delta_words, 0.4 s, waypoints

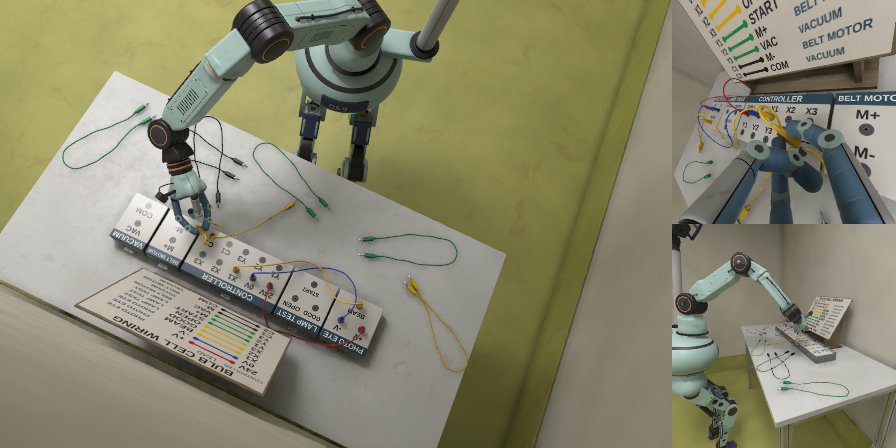R -193 1386 418, 28 55 -79, -46 80 39, 19, tips 0 27 99, 11 5 148, -14 1 146. Base. Camera 1531, 11 95 30, 99 -11 0

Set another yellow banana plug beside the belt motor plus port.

R left 58 down 25 away 9 tipaway 17 ccw 7 close 15t500500500i496498498m504501499
